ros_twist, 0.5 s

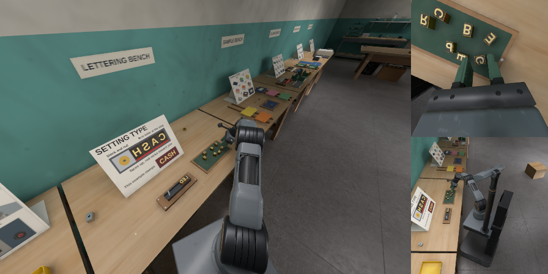R 587 -268 78, 28 44 -85, 83 -55 -1, 31. Base. Camera 16 131 732, 68 -31 -66, -42 -91 0

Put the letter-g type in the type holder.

twist: {linear: {x: 0.004, y: 0.011, z: -0.024}, angular: {x: 0.00, y: 0.00, z: -0.02}}
gripper: {position: 0.031}
cmd_vel: {linear: {x: 0.000, y: 0.000}, angular: {z: 0.000}}
